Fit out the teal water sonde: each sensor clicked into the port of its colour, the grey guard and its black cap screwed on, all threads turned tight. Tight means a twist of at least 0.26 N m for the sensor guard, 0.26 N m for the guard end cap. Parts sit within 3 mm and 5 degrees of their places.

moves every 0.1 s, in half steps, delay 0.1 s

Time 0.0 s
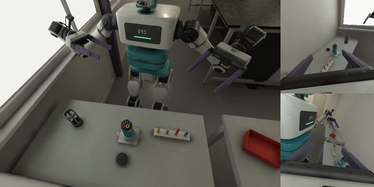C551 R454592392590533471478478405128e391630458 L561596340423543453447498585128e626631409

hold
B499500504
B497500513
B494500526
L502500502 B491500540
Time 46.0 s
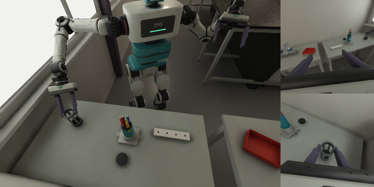C551 R397654336515571431402500478058e383582453 L618596409465543416407498537128e631631503

R522430493e501496510
R545424485500498500500e500498496
R566426478500496500500
R578430475500494500500
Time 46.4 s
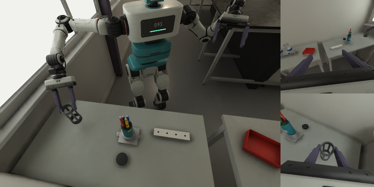C551 R404640333516571432403500477058e383580454 L618596409465543416407498537128e630631503

R578432475
R578432475498496498500
R578432477498494498500
R578432475
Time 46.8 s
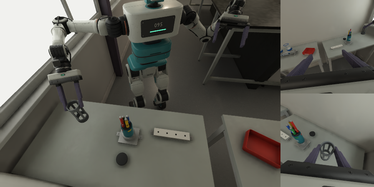C551 R421625328518571432403500474058e383580445 L618596409465543416407498537128e631631503

R578432475500496500500
R578432475500496500500
R578432475498496500500
R578432475498496498500
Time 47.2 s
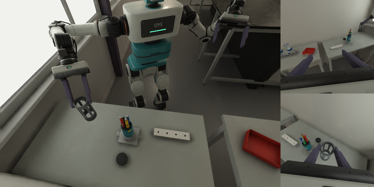C551 R438610323520572433404500471058e383580431 L618596409465543416407498537128e631631502

R578432475498494498500
R580436475
R582444475498496500500e542492413
R582458475500496500500e543482423
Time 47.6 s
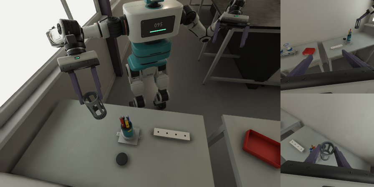C551 R455596317523571433405500468058e389581411 L618596409465543416407498537128e631631502

R578472477500496500500e545482431
R574484479498496500500e544494439
R570492478e541494449
R553498483500498500500e533494462
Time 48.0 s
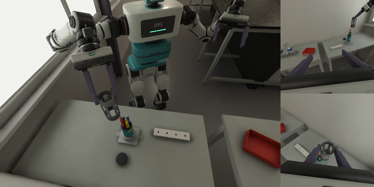C551 R472591312524571434406500465058e399578395 L618596409465543416407498537128e631631503

R535498490
R516500497
hold
hold
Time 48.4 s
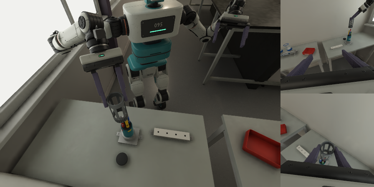C551 R478591310524571434406500465058e404577389 L618596409465543416407498537128e631631502

hold
hold
R503502510498500500500
R507504518
R509512521498500500500
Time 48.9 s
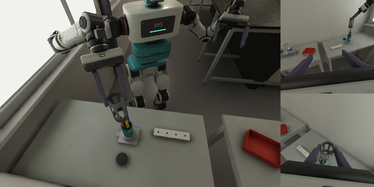C551 R479591311525571434406500465058e404577389 L618596409465543416407498537128e631631502

R509522519
R505530510
R500538504
R500550502
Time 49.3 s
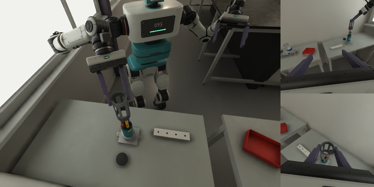C551 R480596314524570433406500465058e403579391 L618596409465543416407498537128e631631502

R500558500
R500562500
R500562502
R500550502
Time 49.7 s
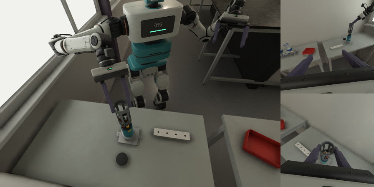C551 R480609314525570433406500465058e400582393 L618596409465543416407498537128e631631502

R500534500
R500524500
R500522500
R500518500
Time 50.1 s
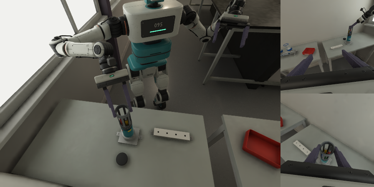C551 R480617314525570433406500465058e399585395 L618596409465543416407498537128e631631502

R500516502
hold
hold
R500504500500500500512
R500502500
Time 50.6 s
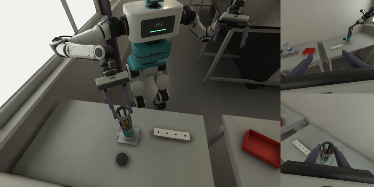C551 R480619314525570433406500465058e399585395 L618596409465543416407498537128e631631502

hold
hold
hold
R500500500502498502500
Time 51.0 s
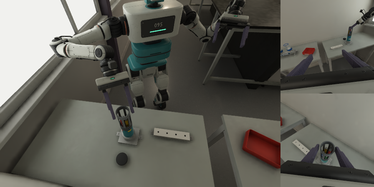C551 R480620314525570433406500465070e399585395 L618596409465543416407498537128e631631502

R500500500506494504500
R500502500511490509500
R502504500517486513500
R502506502521484515500
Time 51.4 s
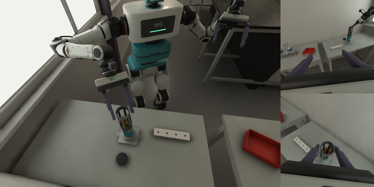C551 R480620315525576439409497460070e400585394 L618596409465543416407498537128e631631502

R502504502523482518500e528486468
R500504502523480518500
R500504502523480518500
R500506502525482518500
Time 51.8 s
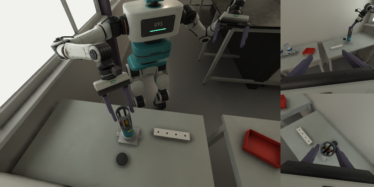C551 R480621315522588457416494446070e406583387 L618596409465543416407498537128e630631503

R500504500525482518500
R500504502523480518500
R498504502523480518500
R498504502523482518500
